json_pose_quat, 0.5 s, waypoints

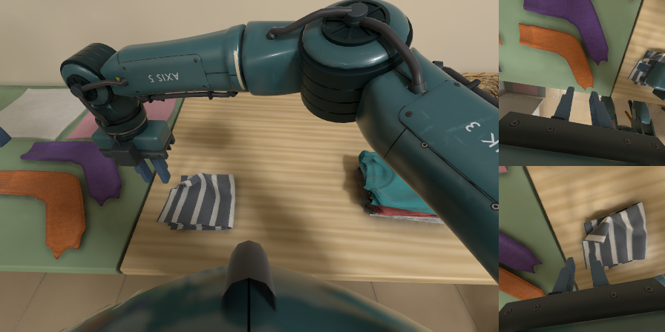R 401 182 75, 1 -6 -100, -10 -99 6, 26. L 360 371 213, -1 1 -100, -9 -100 -1, 28. Base. Head 0 48. Camera 108 0 430, 67 0 -74, 0 -100 0
{"right": {"position": [0.401, 0.182, 0.075], "rotation": [0.032, 0.998, -0.051, 0.005], "gripper": 0.026}, "left": {"position": [0.360, 0.371, 0.213], "rotation": [0.005, -0.999, 0.047, 0.006], "gripper": 0.028}, "base": [0.000, 0.000, 0.000], "head": [-0.002, 0.839]}

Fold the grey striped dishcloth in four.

{"right": {"position": [0.392, 0.176, 0.076], "rotation": [0.017, 0.982, -0.186, 0.017], "gripper": 0.019}}
